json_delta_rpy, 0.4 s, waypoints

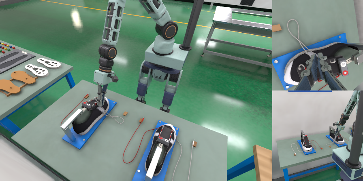R 541 -175 120, 45 0 -89, 89 -2 45, 4. Base. Camera 892 206 698, -64 -30 -71, -44 90 2

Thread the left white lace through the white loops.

{"arm": {"position": {"x": -6.1, "y": -10.6, "z": 18.6}, "rotation": {"roll": 5.1, "pitch": 0.6, "yaw": 8.3}, "grip": 0.00}}
